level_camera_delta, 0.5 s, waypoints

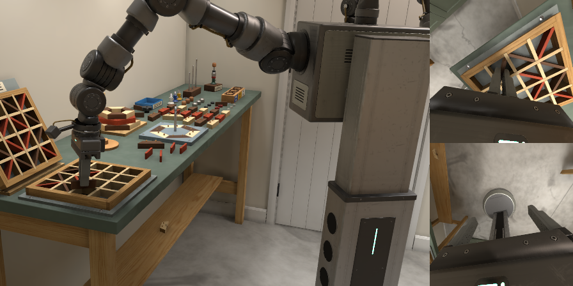R 498 202 1654, 0 100 0, 98 0 18, 110. L -311 446 1038, -8 100 -5, -48 0 88, 6. Base. Camera 505, 1 30 95, 100 -5 0

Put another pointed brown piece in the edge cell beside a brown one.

R500500500 L501506501500501500494 B500500500
